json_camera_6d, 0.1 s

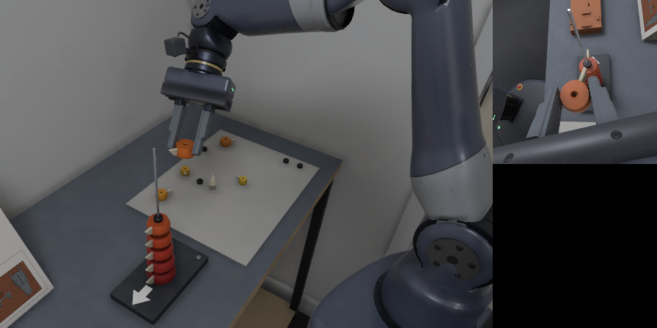R -101 -31 683, -23 97 -5, -96 -22 19, 33. Base. Camera 661, 8 -80 -60
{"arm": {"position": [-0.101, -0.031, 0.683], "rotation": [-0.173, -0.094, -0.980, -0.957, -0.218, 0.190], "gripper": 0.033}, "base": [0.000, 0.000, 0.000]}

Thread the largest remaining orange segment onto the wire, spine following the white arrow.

{"arm": {"position": [-0.115, -0.046, 0.656], "rotation": [0.005, -0.071, -0.997, -0.997, -0.083, 0.001], "gripper": 0.000}, "base": [0.000, 0.000, 0.000]}
